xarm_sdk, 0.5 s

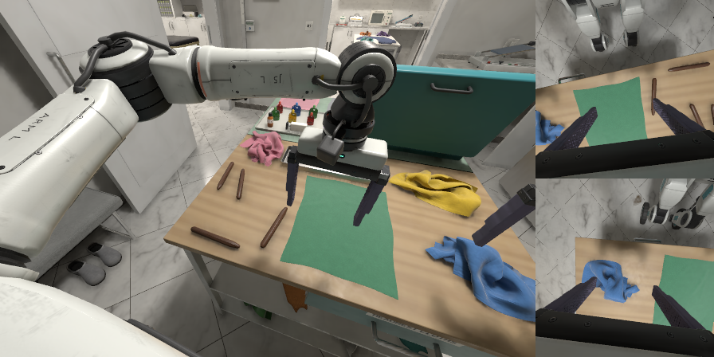R 490 -338 996, 0 0 -100, 0 100 0, 128. L 440 25 1008, 0 0 -100, 0 100 0, 128. Base. Head 22 42. Camera 147 31 1334, 69 28 -67, 38 -93 0
right.set_servo_cartesian([490.2, -337.6, 996.0, 180.0, 0.0, 180.0])
right.set_gripper_position(850)
left.set_servo_cartesian([439.5, 25.0, 1007.6, 180.0, 0.1, 180.0])
left.set_gripper_position(850)
base.move(0.0, 0.0, 0.0)
head.move(22.1, 42.1)

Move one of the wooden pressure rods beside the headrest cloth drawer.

right.set_servo_cartesian([490.6, -337.5, 996.0, 180.0, 0.0, 180.0])
left.set_servo_cartesian([439.9, 25.1, 1007.5, 180.0, 0.0, 180.0])
base.move(20.9, 0.1, 0.8)
